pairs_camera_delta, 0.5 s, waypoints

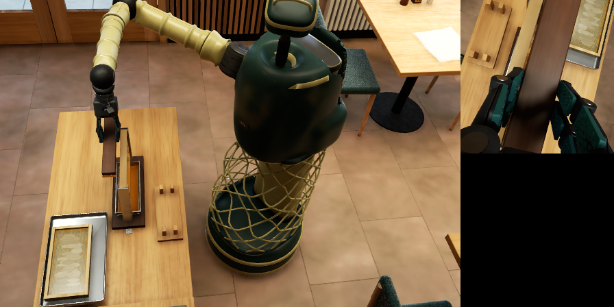R -453 -67 1719, -2 88 48, -99 6 -15, 47. Base. Camera 1622, 7 -64 -77

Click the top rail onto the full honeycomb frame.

position x=+43 y=+43 z=+18 rotation rx=-0.1 ry=+0.1 rz=-0.5 grip=-10 | base forward=+1 left=+0 turn_left=+0.0
